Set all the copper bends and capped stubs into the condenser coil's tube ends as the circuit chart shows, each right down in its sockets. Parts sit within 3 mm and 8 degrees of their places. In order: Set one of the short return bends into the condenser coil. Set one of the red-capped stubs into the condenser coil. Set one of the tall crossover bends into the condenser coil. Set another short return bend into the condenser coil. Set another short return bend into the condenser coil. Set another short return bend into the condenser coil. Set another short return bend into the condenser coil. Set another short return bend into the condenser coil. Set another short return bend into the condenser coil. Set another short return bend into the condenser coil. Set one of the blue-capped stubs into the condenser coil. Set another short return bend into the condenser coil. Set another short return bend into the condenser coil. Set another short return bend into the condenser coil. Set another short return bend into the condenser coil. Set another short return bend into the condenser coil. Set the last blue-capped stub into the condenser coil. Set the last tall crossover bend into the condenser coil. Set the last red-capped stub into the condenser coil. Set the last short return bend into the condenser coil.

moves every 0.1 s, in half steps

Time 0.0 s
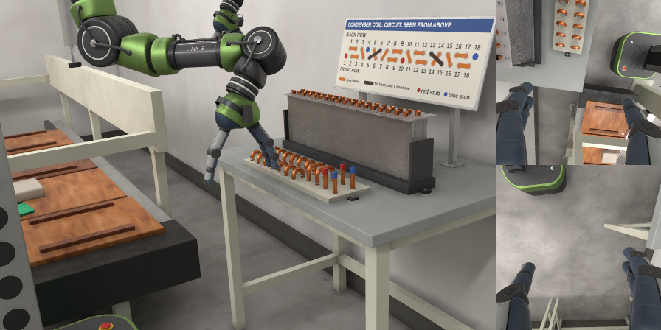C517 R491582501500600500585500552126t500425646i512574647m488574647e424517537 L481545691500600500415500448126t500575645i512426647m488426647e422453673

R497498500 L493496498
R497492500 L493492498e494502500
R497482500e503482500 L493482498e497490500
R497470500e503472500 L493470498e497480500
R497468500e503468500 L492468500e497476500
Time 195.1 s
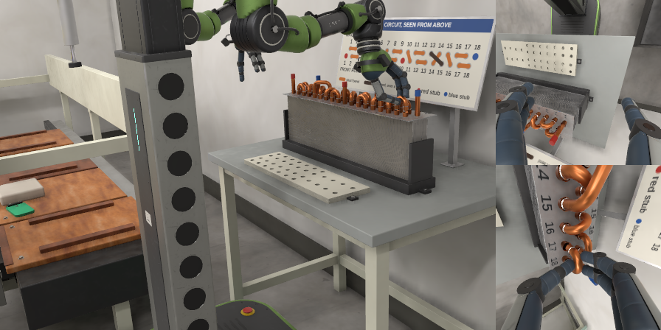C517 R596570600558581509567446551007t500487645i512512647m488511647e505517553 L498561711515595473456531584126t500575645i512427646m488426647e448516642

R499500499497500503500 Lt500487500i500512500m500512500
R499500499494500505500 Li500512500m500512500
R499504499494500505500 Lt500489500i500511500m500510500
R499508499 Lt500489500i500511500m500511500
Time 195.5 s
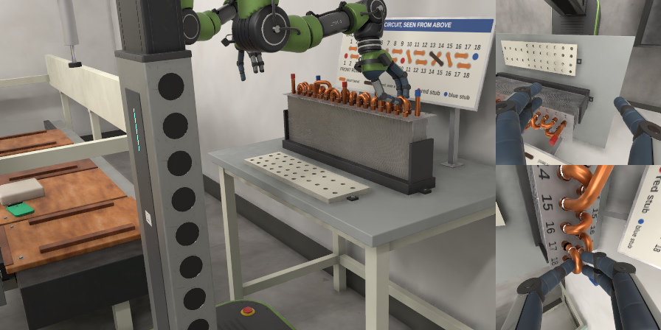C517 R596570600557582507568448552007t500487645i512512647m488511647e506518554 L498561711515595473456531584104t500561646i512440647m488440647e448516642

R497514500 Lt500488500i500511500m500511500
R497514500 Lt500489500i500511500m500511500
R497514500 Lt500489500i500511500m500511500
R499512499 Lt500488500i500511500m500511500
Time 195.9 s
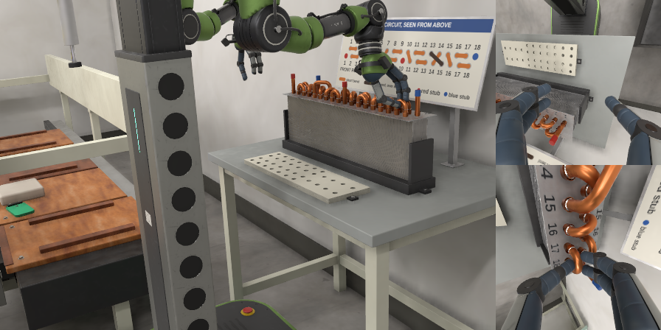C517 R595572600556582507568449553007t500487645i512512647m488511647e506518554 L498561711515595473456531584077t500547646i512454647m488453647e448516642

Lt500489500i500511500m500511500
R499504499 Lt500488500i500512500m500512500
Lt500488500i500512500m500512500
Lt500488500i500512500m500512500
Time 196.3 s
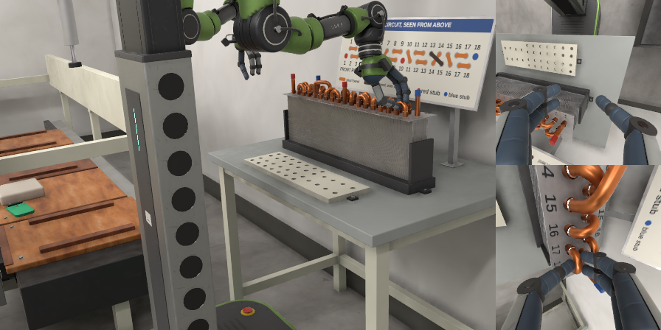C517 R596573600556582507568449553007t500487645i512512647m488511647e506518554 L498561711515595473456531584048t500533646i512467647m488467647e448516642

Lt500487500i500513500m500513500
Lt500489500i500512500m500513500
Lt500496499i500504499m500504499
Rt500503499i500495498 Lt500497500i500504500m500504500
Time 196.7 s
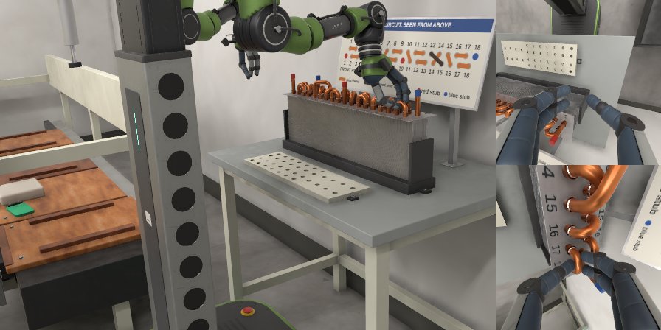C517 R596573600556582507568449553007t500487645i512512647m488511647e506518554 L498561711515595473456531584022t500520646i512480647m488480647e448516642

Ri500496498m500496498 Lt500497499i500503499m500503499
R497500497t500501500i500499500m500499500 Lt500498500i500503500m500503500
R494498497t500499500i500501500m500501500 Lt500497499i500502499m500503499
Rt500498500i500502500m500502500 Lt500500501i500501500m500501500
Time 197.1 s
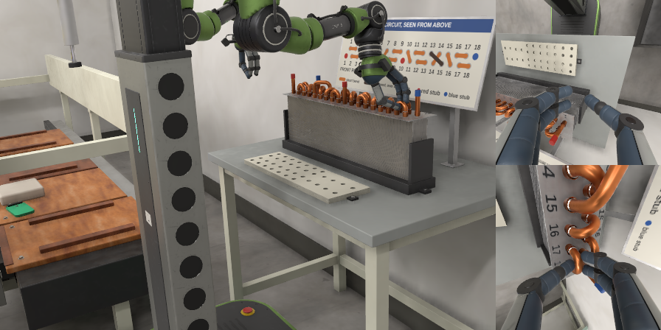C517 R595573599556582507568449553009t500487645i512513647m488512647e506518554 L498561711515595473456531584017t500517645i512483646m488483646e448516642

R494496497t500496500i500503500m500503500 Lt500501500
R492482497i500503500m500503500
R486462494t500498500i500503500m500504500
R472434488502500496500
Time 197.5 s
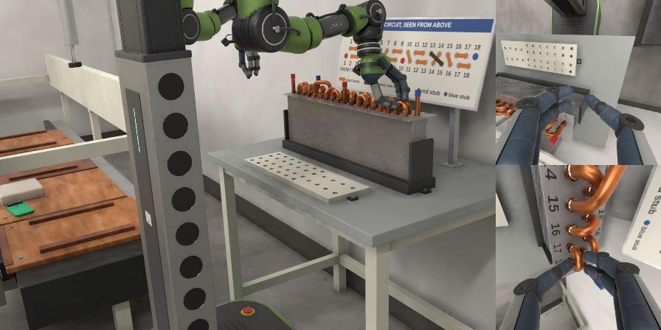C517 R594571599556582507568449553016t500483645i512516647m488515647e505518554 L498561711515595473456531584018t500518645i512483646m488483646e448516642

R453414476505498490500
R425414458509496483500
R400428443514492476500t500499501
R386450434517492474500
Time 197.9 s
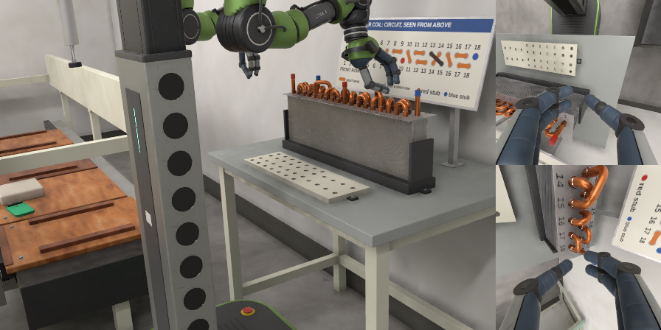C517 R585559595561578511564443552018t500483645i512517647m488517647e494516545 L498561711515595473456531584018t500518645i512483646m488483646e448516641

R386466434515492472500t500499500
R402480441515492475500
R421490453512494481500
R450496470508496488500
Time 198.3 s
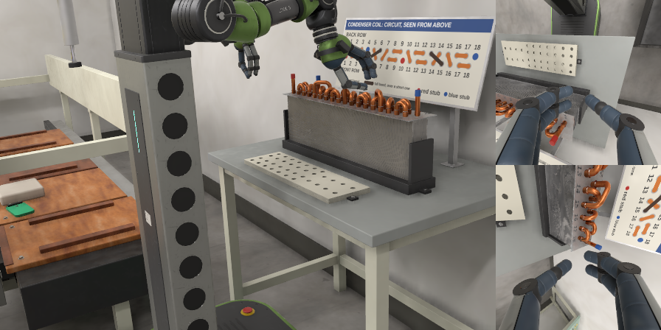C517 R569554586571568519553431550018t500482645i512517647m488517647e475507526 L497561711515595473456531584018t500518645i512483646m488483646e448516642

hold
hold
hold
hold
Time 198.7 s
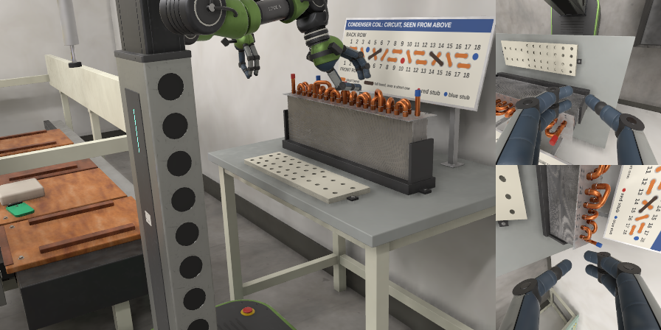C517 R566554584572566521550429549018t500482645i512517647m488517647e472504522 L498561711515595473456531584018t500518645i512483646m488483646e448516642

hold
hold
hold
R499500499
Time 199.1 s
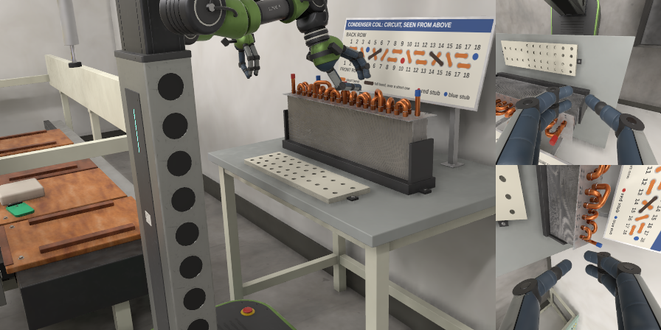C517 R566554584572566521550429549018t500482645i512517647m488517647e472504522 L498561711515595473456531584018t500518645i512483646m488483646e448516642

hold
hold
hold
hold
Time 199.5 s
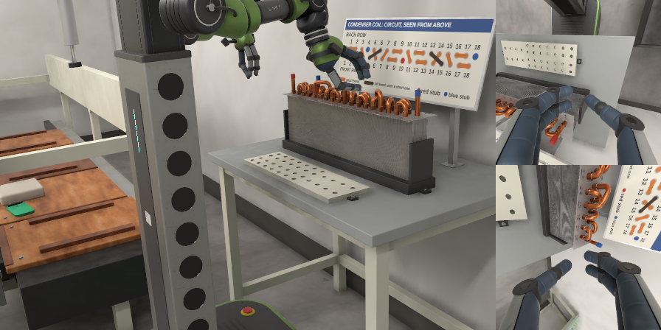C517 R566554584572566521550429549018t500482645i512517647m488517647e472504522 L498561711515595473456531584018t500518645i512483646m488483646e448516642

done
